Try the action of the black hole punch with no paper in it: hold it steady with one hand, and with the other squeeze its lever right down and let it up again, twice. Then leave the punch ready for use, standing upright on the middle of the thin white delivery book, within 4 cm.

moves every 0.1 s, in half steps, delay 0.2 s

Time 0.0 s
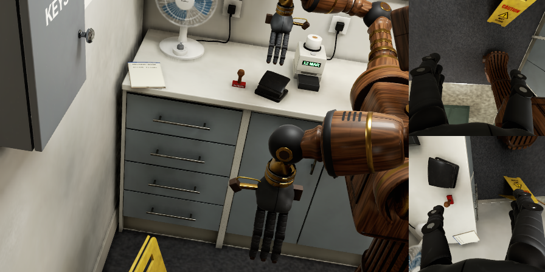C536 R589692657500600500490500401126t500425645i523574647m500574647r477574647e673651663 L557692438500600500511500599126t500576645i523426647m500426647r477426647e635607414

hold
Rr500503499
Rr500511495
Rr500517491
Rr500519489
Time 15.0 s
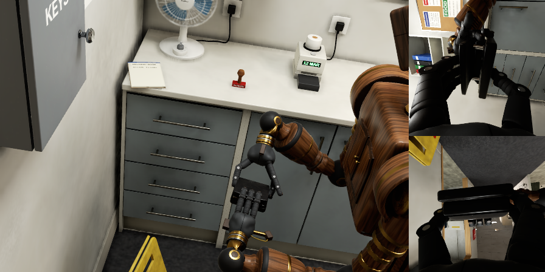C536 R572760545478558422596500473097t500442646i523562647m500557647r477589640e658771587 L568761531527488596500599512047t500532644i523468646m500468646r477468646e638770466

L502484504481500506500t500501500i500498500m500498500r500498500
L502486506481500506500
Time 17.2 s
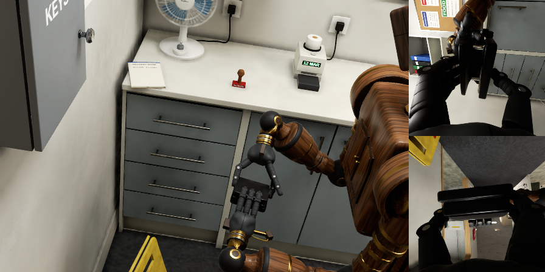C536 R572760545478558422596500473097t500442646i523562647m500556647r477589640e658771587 L568761531527488596500599512047t500532643i523467646m500467646r477467646e638770466

Lt500470490i500519496m500520496r500520496
L502498499t500477493i500514497m500514497r500514497
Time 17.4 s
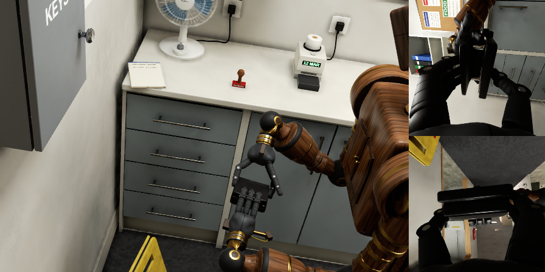C536 R572760546478558422596500473097t500442646i523562647m500556647r477589640e658771587 L568761531527488596500599512047t500533644i523468646m500469646r477469646e638770466

L503492501492500501500t500492498i500504499m500504499r500504499
L502488504485500505500t500500499i500499500m500499500r500499500
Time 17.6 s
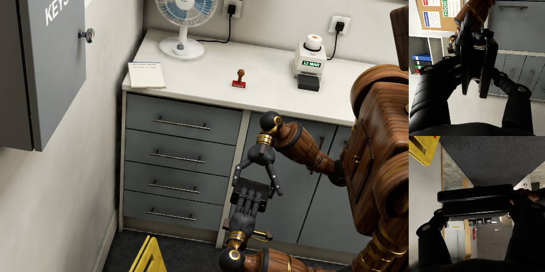C536 R572760546478558422596500473097t500442646i523562647m500556647r477589640e658771587 L568761531527488596500599512047t500533644i523469646m500469646r477469646e638770466

L502486506481500506500t500501500i500497500m500498500r500498500
L502486506480500504500i500500499
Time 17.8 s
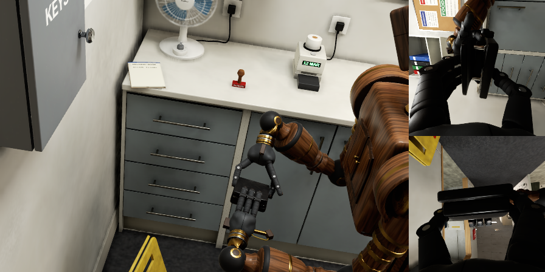C536 R572760546478558422596500473097t500442646i523562647m500556647r477589640e658771587 L568760531527494596498600507052t500537644i523467646m500467646r477467646e638770466

L502490504488500503500t500496500i500501500m500501500r500501500
L500494500494500502500t500501500i500495500m500495500r500495500
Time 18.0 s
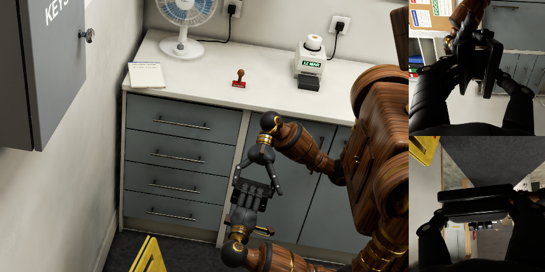C536 R572760546478558422596500473097t500442646i523562647m500557647r477589640e658771587 L568759532527502596497600499061t500542644i523463646m500464646r477464646e637770467

L496494486492500501500t500510500i500484500m500484499r500484499
R499498503 L493490468488500503500t500519500i500475500m500474499r500474499
